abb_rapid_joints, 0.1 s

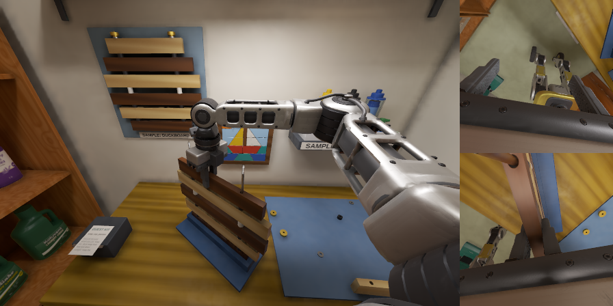R joints 103 44 -98 96 98 -88 34, 474 -199 273, 3 1 -100, 30 -95 0, 18. L joints 128 55 -89 113 -56 110 -116, 330 219 446, 0 0 -100, 0 -100 0, 110. Torso joints 479. Base. Head -32 29. Camera 117 -48 579, 74 -47 -48, -53 -85 0
T_ROB_R: MoveAbsJ [102.8,43.8,-98.3,95.9,98.4,-88.1,34.0], vmax, fine, tool0;
T_ROB_R: g_MoveTo 17.8;
T_ROB_L: MoveAbsJ [127.7,54.7,-89.0,112.8,-56.2,109.5,-115.6], vmax, fine, tool0;
T_ROB_L: g_MoveTo 110.0;
Set_torso [478.6];
Set_base [0.0,0.0,0.0];
Set_head [-32.1,28.7];

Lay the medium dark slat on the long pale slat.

T_ROB_R: MoveAbsJ [102.9,43.8,-98.3,95.9,98.4,-88.2,34.0], vmax, fine, tool0;
T_ROB_R: g_MoveTo 30.8;
